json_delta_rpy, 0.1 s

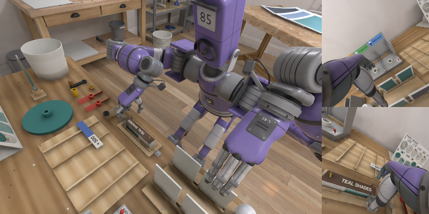R 451 -154 85, 2 0 -100, 97 -23 2, 39, tips 15 6 121, 16 77 110, 6 44 74, -10 40 66. L 499 249 299, 0 0 -100, -100 0 0, 96, tips 15 12 123, 21 -106 124, 4 -106 125, -13 -107 122. Base. Camera 741 256 632, -54 -46 -71, -69 72 7

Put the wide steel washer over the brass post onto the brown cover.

{"right": {"position": {"x": -0.9, "y": -15.5, "z": -1.5}, "rotation": {"roll": 0.0, "pitch": -0.2, "yaw": -3.7}, "grip": 0.29, "thumb": {"thumb_x": 0.2, "thumb_y": 1.4, "thumb_z": 0.2}, "index": {"index_x": -0.4, "index_y": 3.8, "index_z": -0.2}}}
